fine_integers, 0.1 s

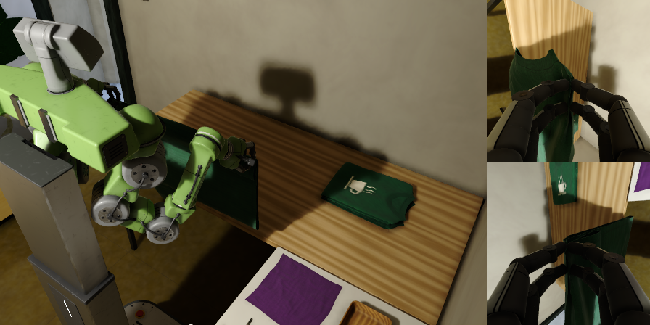R 390 -312 460, 75 -1 -67, -67 1 -75, 0, tips 18 -10 145, 18 6 143, -18 7 144, -18 -9 145. L 391 302 461, 74 -1 -67, 67 0 74, 0, tips 18 9 144, 18 -7 143, -18 -7 144, -18 9 144. Base. Camera -478 -900 1305, 63 44 -64, 57 -82 0
39046,-31202,46047,-17165,17310,-7735,0,1827,-970,14499,1842,560,14252,-1842,742,14372,-1842,-923,14460,39052,30189,46058,17333,17222,7601,0,1823,885,14421,1842,-678,14289,-1842,-733,14365,-1842,929,14429,0,0,0

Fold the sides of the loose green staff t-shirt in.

39023,-31235,43519,-17148,17302,-7759,0,1824,2034,12527,1842,-3216,11278,-1842,-3246,11229,-1842,3201,11293,39076,30246,43514,17321,17210,7642,0,1830,-1997,12528,1842,3149,11348,-1842,3206,11286,-1842,-3198,11370,9,8,-1
